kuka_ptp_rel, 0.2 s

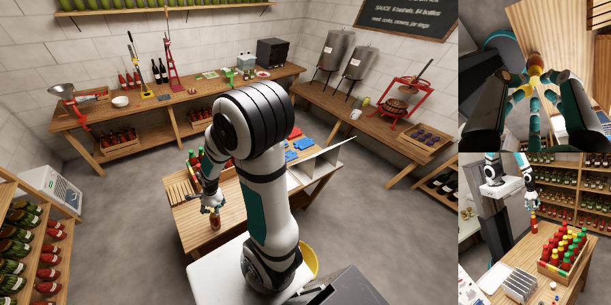R joints -7 14 142 0 23 79, 378 39 253, 0 0 -100, 30 -95 0, 38, tips 0 -28 147, 27 -8 146, 16 22 146, -16 22 146, -26 -8 146. Torso joints 862. Base. Camera 13 149 1010, 61 -33 -72, -47 -88 0

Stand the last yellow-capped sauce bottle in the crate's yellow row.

PTP_REL {A1 -0.02, A2 3.30, A3 -0.38, A4 0.00, A5 -2.91, A6 0.02}
GRIP(38.7)
